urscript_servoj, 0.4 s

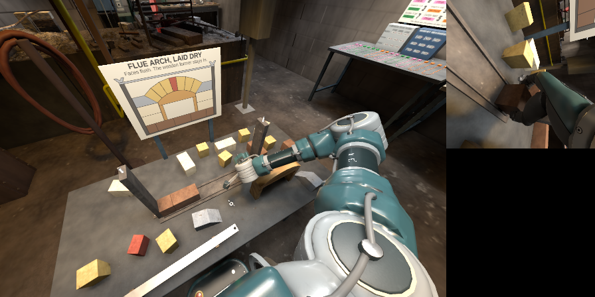R joints 77 67 -122 118 11 -71 76, 442 -345 53, -1 -51 -86, 100 -1 -1, 51, tips 15 13 125, 24 79 125, 7 79 125, -10 42 56, -22 42 51. Torso joints 685. Base. Camera 121 -42 684, 58 -32 -75, -48 -88 0
servoj([1.3404, 1.1776, -2.1275, 2.0593, 0.1911, -1.2348, 1.3180])
rq_move(118)
set_thumb([0.015, 0.013, 0.125])
set_index([0.024, 0.079, 0.125])
set_middle([0.007, 0.079, 0.125])
set_ring([-0.010, 0.042, 0.056])
set_little([-0.022, 0.042, 0.051])
set_torso([0.685])
set_base([0.000, 0.000, 0.0000])

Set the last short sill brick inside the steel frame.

servoj([1.3416, 1.1794, -2.1275, 2.0597, 0.1940, -1.2337, 1.3151])
rq_move(91)
set_thumb([0.015, 0.005, 0.125])
set_index([0.024, 0.086, 0.126])
set_middle([0.007, 0.086, 0.125])
set_ring([-0.010, 0.042, 0.057])
set_little([-0.022, 0.041, 0.052])
set_base([0.000, 0.000, -0.0004])
